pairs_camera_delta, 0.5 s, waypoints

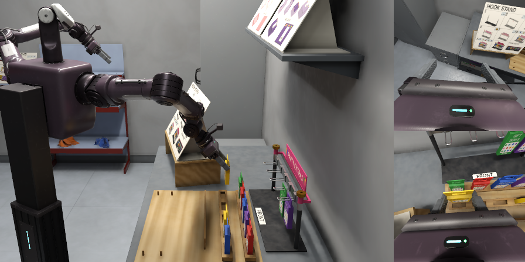R 119 136 1578, 65 72 24, -2 34 -94, 57. L -465 -378 2020, 68 62 39, 23 33 -92, 110. Base. Camera 827, 0 -94 -33

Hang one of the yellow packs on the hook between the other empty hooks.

R: position x=+77 y=-33 z=-53 rotation rx=-0.1 ry=-0.9 rz=-0.2 grip=-3 | L: position x=+0 y=+0 z=+0 rotation rx=-0.1 ry=+0.0 rz=+0.0 | base forward=+0 left=+0 turn_left=+0.0
